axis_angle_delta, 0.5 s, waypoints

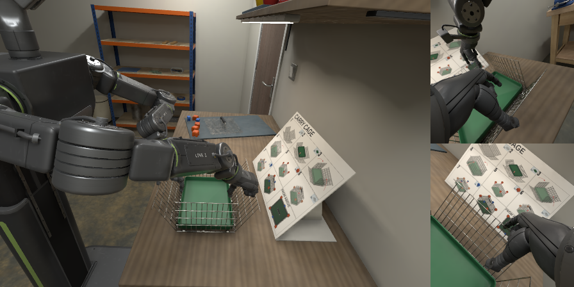R 636 -52 945, 2 16 -99, 97 23 6, 50, tips 14 -2 104, 13 85 105, 5 36 62, -8 34 55, -18 33 50. L 404 -36 945, -6 -31 -95, -93 37 -7, 50, tips 12 5 103, 13 -80 104, 5 -36 63, -8 -34 55, -18 -33 50. Base. Camera 525 -568 1409, 2 87 -49, 100 1 6

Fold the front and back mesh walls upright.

right position: -5.0 -0.3 1.4; rotation: 0.96 0.27 0.03 9.6; gripper: 4.8; thumb: -0.1 -0.1 0.1; index: 0.0 -0.9 0.2; middle: 0.0 0.0 -0.1; ring: 0.0 0.0 0.0; little: 0.0 0.0 0.0
left position: 5.4 0.1 1.8; gripper: 4.6; thumb: 0.2 -0.5 0.1; index: 0.0 -0.1 0.1; middle: 0.0 0.0 0.1; ring: 0.0 0.0 0.1; little: 0.0 0.0 0.0
base: 0.0 0.0 0.0
